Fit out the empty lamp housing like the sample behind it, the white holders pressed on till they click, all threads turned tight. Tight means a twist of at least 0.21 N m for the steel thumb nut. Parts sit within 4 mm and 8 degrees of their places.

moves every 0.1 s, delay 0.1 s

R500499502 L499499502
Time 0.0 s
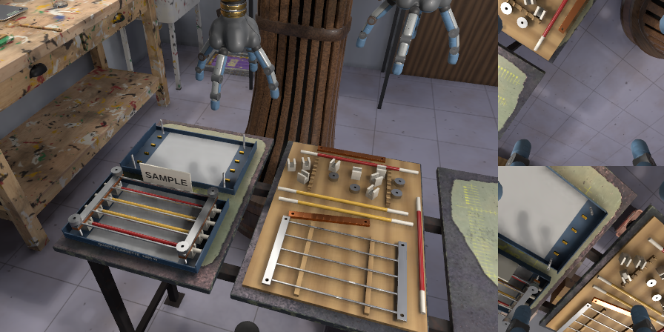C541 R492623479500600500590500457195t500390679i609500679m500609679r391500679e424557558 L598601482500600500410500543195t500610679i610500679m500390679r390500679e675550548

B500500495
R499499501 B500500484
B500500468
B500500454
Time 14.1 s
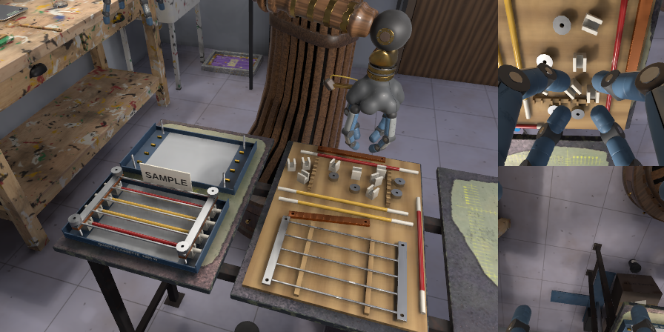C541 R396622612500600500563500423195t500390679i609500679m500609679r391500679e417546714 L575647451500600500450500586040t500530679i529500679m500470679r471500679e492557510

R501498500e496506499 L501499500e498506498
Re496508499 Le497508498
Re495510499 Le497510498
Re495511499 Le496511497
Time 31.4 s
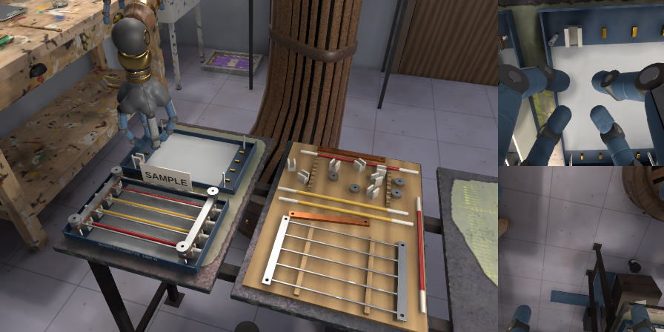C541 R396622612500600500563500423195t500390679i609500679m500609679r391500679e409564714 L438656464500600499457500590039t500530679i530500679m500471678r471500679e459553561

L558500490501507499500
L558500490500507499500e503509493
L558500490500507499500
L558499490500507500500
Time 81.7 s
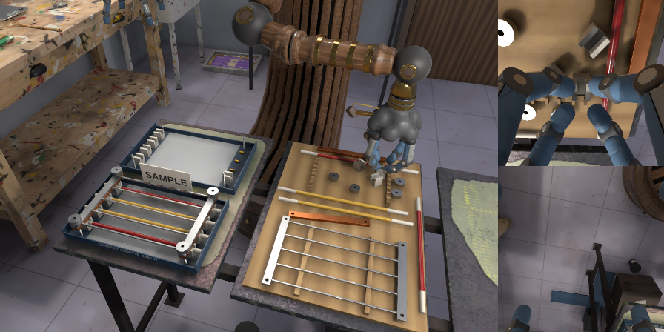C541 R396622612500600500563500423195t500390679i609500679m500609679r391500679e409564715 L592668452500600500449500586031t500526678i524500677m500476677r475500677e504594507

L501507500t500499501i501500502m500499502r499500502
L501505500t500502502i504499502m500495502r495500502
L501505500t500499500i497499499m500502499r503499499
Lt500497498i494500497m500505497r506500497
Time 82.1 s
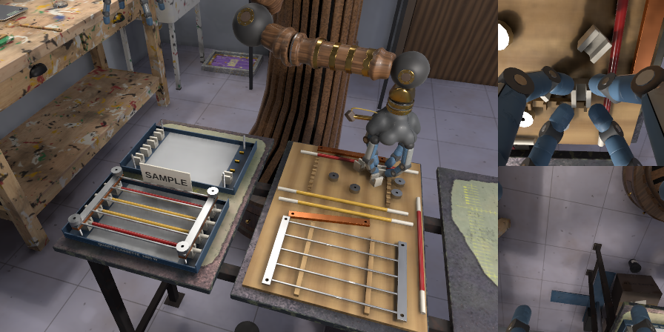C541 R396622612500600500563500423195t500390679i609500679m500609679r391500679e409564715 L591671452500600500449500586032t500526678i525500678m500474678r474500678e504595508

Lt500495498i491500497m500509497r509500497
Lt500495498i491500497m500509497r509500497
Lt500494498i490499496m499509497r510500496
L501500501t500494497i489499494m499510495r511500495
L501497501t500493496i488499493m499512494r512500494
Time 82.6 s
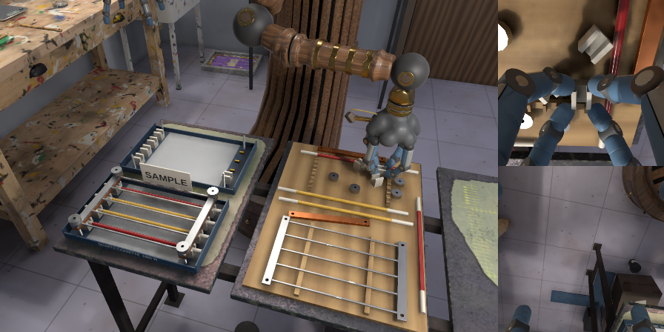C541 R396622612500600500563500423195t500390679i609500679m500609679r391500679e409564714 L592671452500600500449500586028t500524678i523500678m501476678r476500678e505595508

L501492501t500493496i487500493r513500493
L501483500t500492496i486500493m500513493r514500493
L500476500t500491496i485500493m500515493r515500492
L496473500t500491495i484500492m499516492r517500491
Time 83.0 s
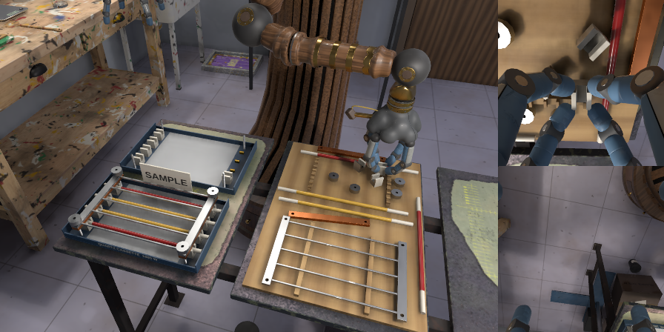C541 R396622612500600500563500423195t500390679i609500679m500609679r391500679e409564715 L592668452500600500449500586027t500524677i523500677m500477677r476500678e504595508

L490474500t500490495i483500491
L480481501t500489494i482500490m499517491r519499490e482488505
L470488502t500488494i481500489m499518490r520499489
L459494503501501500500t500487493i480500488m499519489r521499488
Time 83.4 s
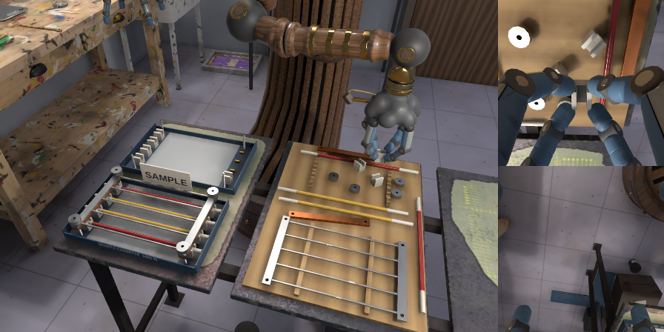C541 R396622612500600500563500423195t500390679i609500679m500609679r391500679e409564714 L587657452500600500449501586027t500524677i522500678m500477677r476501678e499591508

L451499503t500489494i482500490m499518490r519499489
L447500503
L447500503e470482529
L448500502500501501500i481500490r520499489e472481528
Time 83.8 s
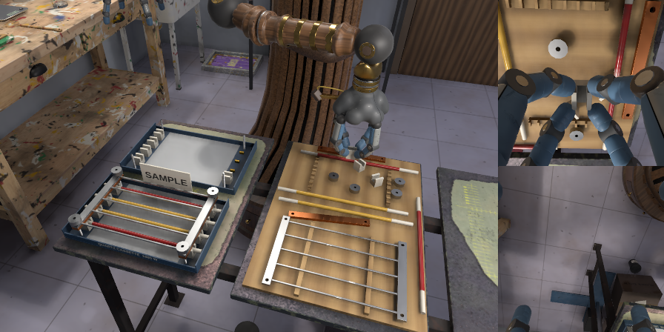C541 R396622612500600500563500423195t500390679i609500679m500609679r391500679e409564714 L566656453501600500450500587027t500523677i522500677m500477677r476501677e486585520

L448500502
L448500503
L448500503
L448499502t500487493i480500488m499520489r521499488
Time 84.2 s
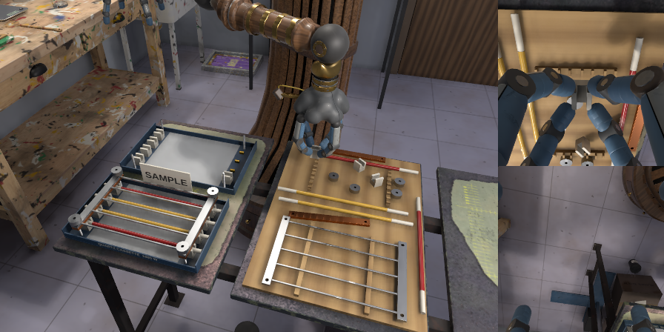C541 R396622612500600500563500423195t500390679i609500679m500609679r391500679e409564715 L542656454500600500451500587027t500523677i522500677m500477677r476501677e475578533

L448499502t500489494i481500490m499518490r520499489
L448500502t500488493i480500488m499520489r521499488e486482523
L448500502500501501500t500489494i481500490m499518490r520499489e487482522
L448500503t500488493i480500488m499520489r521499488e489485520
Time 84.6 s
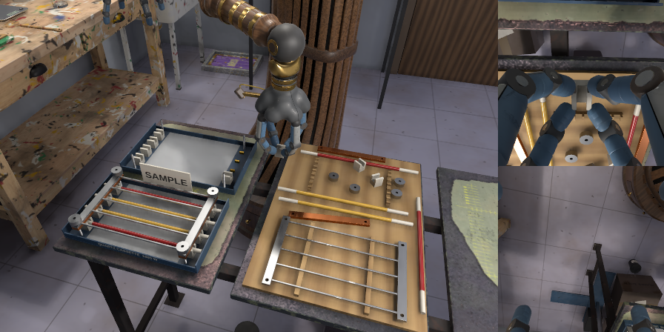C541 R396622612500600500563500423195t500390679i609500679m500609679r391500679e409564714 L519656455500600500451500587026t500523677i522500677m500477677r476500677e468571544

L450500503t500488494i481500490m499519490r520499489e491487519
L457500502i480500489e493489514
L466499502500501500500m499519489r521499488e495491510
L477500501
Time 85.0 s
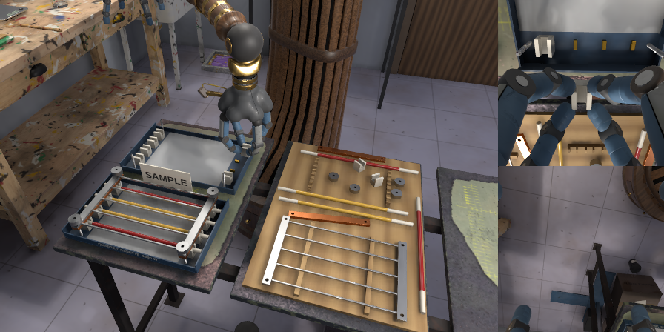C541 R396622612500600500563500423195t500390679i609500679m500609679r391500679e409564714 L497656456500600500451500587026t500523677i522500677m500477677r476500677e464565552

L486500500
L494500500
hold
hold
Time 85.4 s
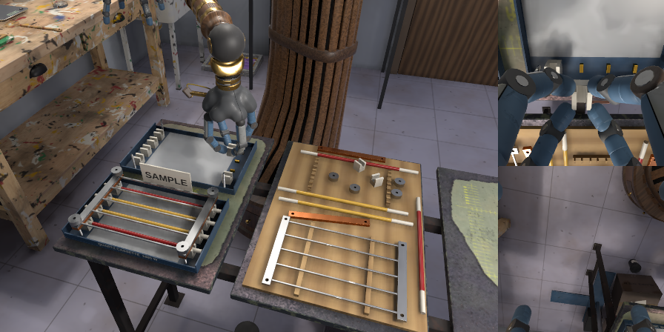C541 R396622612500600500563500423195t500390679i609500679m500609679r391500679e409564714 L489656456500600500452500588026t500524677i522501677m500477677r476500677e463563554

hold
L501502500i481500490m498518490r520499489
L501504500
L501508500500499500500
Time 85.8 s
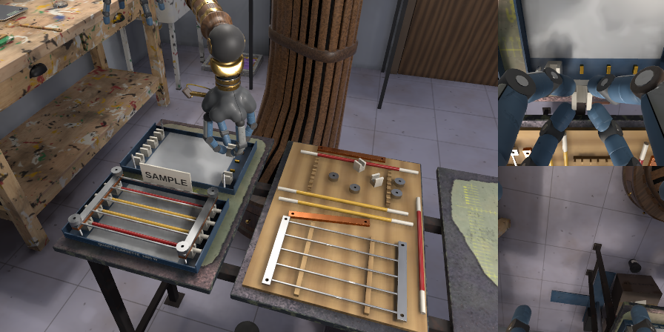C541 R396622612500600500563500423195t500390679i609500679m500609679r391500679e409564715 L489657456500600500452500588026t500524677i522501677m500477677r476500677e463563554

L502512500
L502518500
L501521500
L502519500
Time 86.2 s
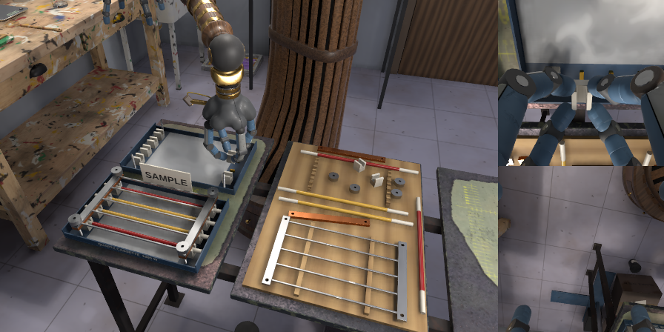C541 R396622612500600500563500423195t500390679i609500679m500609679r391500679e409564714 L489663456500600500451500587027t500524677i522501677m500477677r476501677e464566554

L501514500t500487493i478500487m498521488r523500487
L501509500t500488494i480500489m498519489r521500488
L502506500t500489494i481500490m498518490r520499489
L502505500
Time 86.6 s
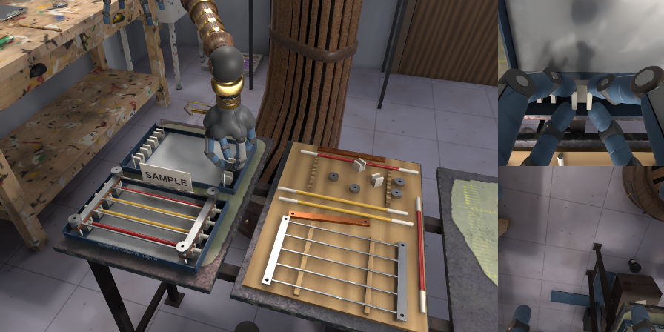C541 R396622612500600500563500423195t500390679i609500679m500609679r391500679e409564715 L489669456500600500451500587026t500524677i522501677m500477677r476501677e466569553

L501505500
L501505500
L501506500t500487493i479500488m498520489r522499487e500500497
L501509501t500485492i476500486m498523487r525499485
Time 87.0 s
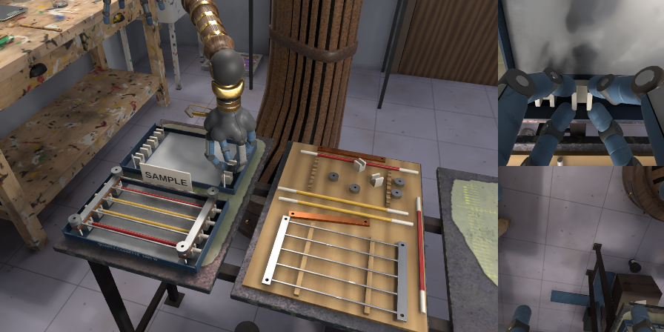C541 R396622612500600500563500423195t500390679i609500679m500609679r391500679e409564714 L489671456500600500451500587026t500524677i522501677m500477677r476501677e467570553

L501512500t500483490i473500483m498526484r528499483
Lt500482490i472501482m498528483r530499482
Lt500481489i471499482m500528483r529499482
L501502500t500480488i470499481m500530482r531499481
L501498500
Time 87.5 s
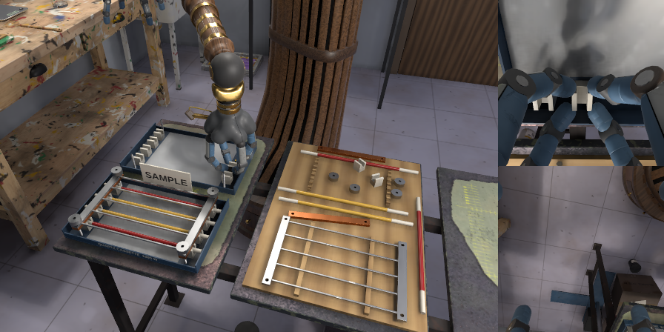C541 R396622612500600500563500423195t500390679i609500679m500609679r391500679e409564714 L489672456500600500451500587026t500523677i522500677m500478676r476501677e467570553

L501498500m499530481
Li470500480
hold
hold
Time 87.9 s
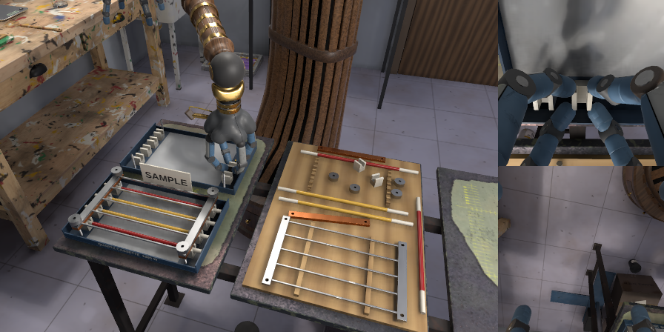C541 R396622612500600500563500423195t500390679i609500679m500609679r391500679e409564714 L489672456500600500451500587026t500523677i522500677m501478677r476501677e467570553

Lt500485492i477500487m499523487r524499487
L501499500t500495497i492500496m500508496r508500496
Lt500501500i501500500m500499500r499500500
L501498500t500501500
L501494500t500501500i501500500m500499500r499500500
L501490500t500502499i501500499m500499499r499500499
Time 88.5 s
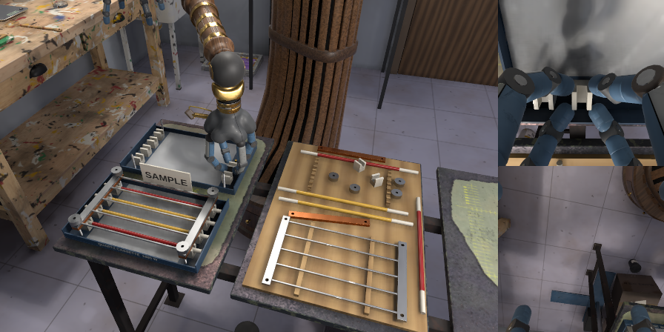C541 R396622612500600500563500423195t500390679i609500679m500609679r391500679e409564715 L489672456500600500451500587030t500525678i524500678m501476678r474501678e467570553

L501483500
L502477501t500501500i503500500m500498500r499500500
L502473500t500502501i504500501m500496501r498499501
L502474500t500502502i504500502m500496502r497499502e493486499
